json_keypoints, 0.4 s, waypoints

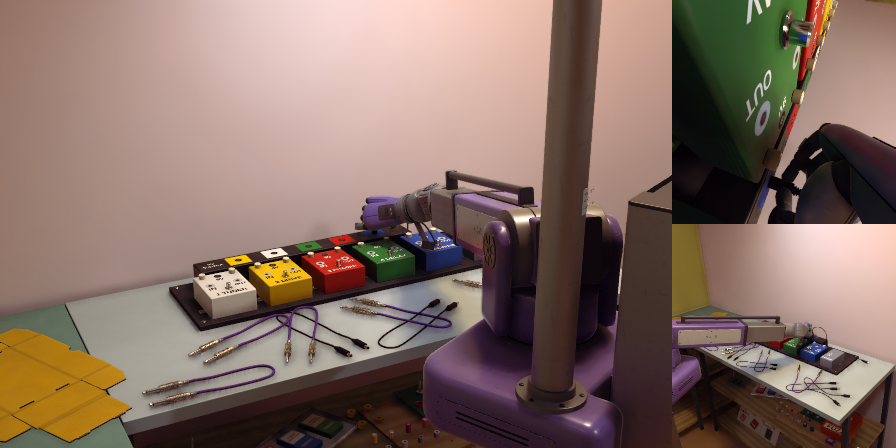R 728 -462 75, 63 -60 -48, 69 72 1, 0, tips 16 37 104, 19 56 103, 7 32 70, -8 28 64, -17 31 56. Base. Camera -486 1102 797, 61 -72 -34, -77 -64 -2
{"arm": {"points": [652.0, -389.8, 132.6, 721.2, -469.3, 74.4, 735.1, -454.9, 74.6], "thumb": [16.3, 37.3, 104.4], "index": [19.3, 56.1, 102.9], "middle": [6.9, 32.0, 69.6], "ring": [-7.9, 28.4, 64.3], "little": [-16.7, 31.2, 56.1]}, "base": [0.0, 0.0, 0.000]}

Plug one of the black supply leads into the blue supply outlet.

{"arm": {"points": [653.4, -391.3, 133.3, 722.4, -471.3, 75.5, 736.9, -456.2, 75.6], "thumb": [16.5, 38.2, 104.0], "index": [19.8, 55.6, 102.4], "middle": [6.8, 32.0, 70.3], "ring": [-8.4, 28.4, 63.8], "little": [-16.0, 31.3, 56.9]}, "base": [-0.2, 0.1, 0.000]}
